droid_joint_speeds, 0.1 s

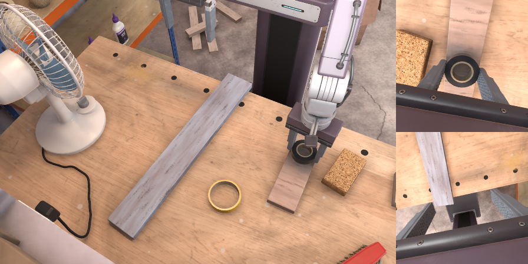R joints -16 17 103 0 60 16, 397 -91 246, 0 0 -100, 0 -100 0, 110. L joints 12 52 90 0 38 -15, 478 273 49, -1 0 -100, -6 -100 0, 61. Torso joints 753. Camera 960 320 840, -43 -34 -84, -50 86 -9

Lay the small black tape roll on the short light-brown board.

[0.00, 0.00, 0.00, 0.00, 0.00, 0.00, 0.00, 0.01, 0.10, -0.04, 0.00, -0.06, -0.01, 0.54, 0.000]
